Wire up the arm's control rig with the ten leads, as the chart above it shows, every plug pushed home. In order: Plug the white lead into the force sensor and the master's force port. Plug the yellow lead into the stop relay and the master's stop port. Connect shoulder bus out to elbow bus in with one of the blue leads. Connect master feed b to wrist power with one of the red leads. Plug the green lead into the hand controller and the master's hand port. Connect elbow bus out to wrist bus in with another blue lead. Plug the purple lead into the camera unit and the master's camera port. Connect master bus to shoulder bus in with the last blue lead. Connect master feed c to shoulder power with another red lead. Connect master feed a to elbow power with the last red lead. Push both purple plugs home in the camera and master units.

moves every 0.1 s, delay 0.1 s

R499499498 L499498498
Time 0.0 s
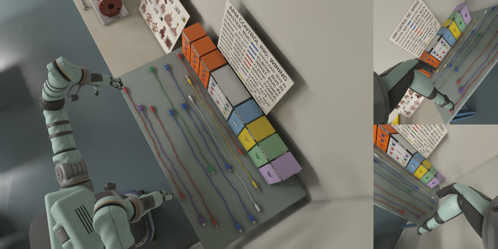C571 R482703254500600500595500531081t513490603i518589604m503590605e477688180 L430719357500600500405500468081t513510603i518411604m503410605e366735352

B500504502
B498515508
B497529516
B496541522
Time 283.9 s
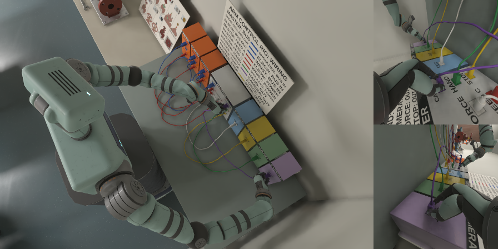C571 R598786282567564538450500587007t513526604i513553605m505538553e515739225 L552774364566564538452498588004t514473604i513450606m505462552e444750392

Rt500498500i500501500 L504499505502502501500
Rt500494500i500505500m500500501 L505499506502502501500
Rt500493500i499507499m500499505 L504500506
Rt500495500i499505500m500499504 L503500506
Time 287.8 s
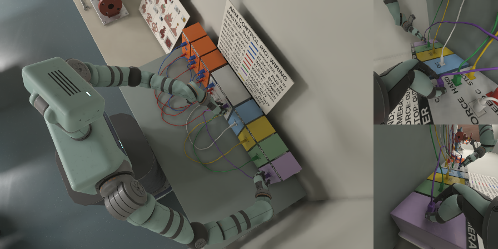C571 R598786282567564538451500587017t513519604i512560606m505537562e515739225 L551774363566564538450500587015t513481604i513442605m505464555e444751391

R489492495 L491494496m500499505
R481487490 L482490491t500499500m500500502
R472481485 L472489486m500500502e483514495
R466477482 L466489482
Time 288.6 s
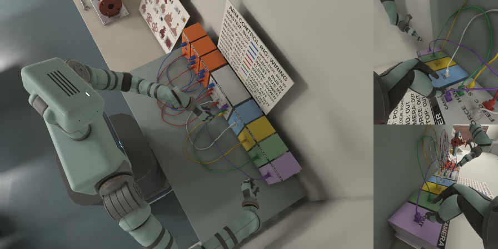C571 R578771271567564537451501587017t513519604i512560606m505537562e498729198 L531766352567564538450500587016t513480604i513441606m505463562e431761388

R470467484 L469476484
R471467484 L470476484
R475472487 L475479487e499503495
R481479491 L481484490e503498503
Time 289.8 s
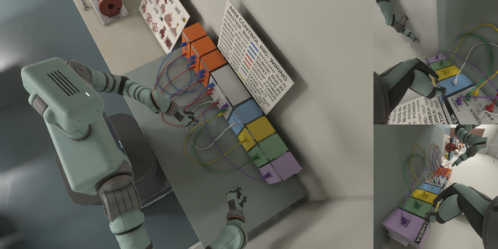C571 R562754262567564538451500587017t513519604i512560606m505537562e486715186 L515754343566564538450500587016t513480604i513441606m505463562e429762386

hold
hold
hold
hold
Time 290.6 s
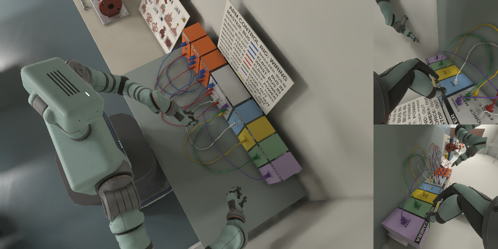C571 R562754262567564538451500587017t513519604i512560606m505537562e486715186 L515754343566564538450500587016t513480604i513441606m505463562e429762386

done
